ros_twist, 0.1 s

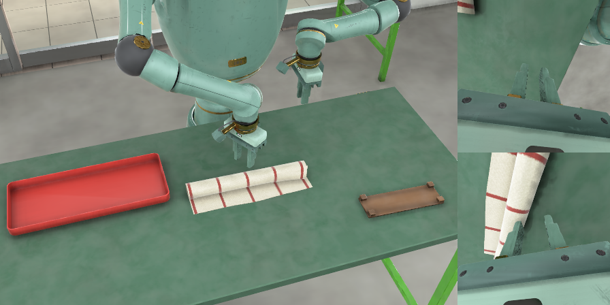R 433 -97 71, 0 0 -100, -89 -45 0, 36. L 325 133 139, -1 0 -100, -99 10 1, 20. Base. Camera 1360 -516 1104, -66 27 -70, 37 93 0

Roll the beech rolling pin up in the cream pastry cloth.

right_twist: {linear: {x: 0.003, y: 0.001, z: -0.053}, angular: {x: 0.00, y: 0.00, z: 0.00}}
right_gripper: {position: 0.036}
left_twist: {linear: {x: 0.000, y: 0.000, z: 0.000}, angular: {x: 0.00, y: 0.00, z: 0.00}}
left_gripper: {position: 0.020}
cmd_vel: {linear: {x: 0.000, y: 0.000}, angular: {z: 0.00}}
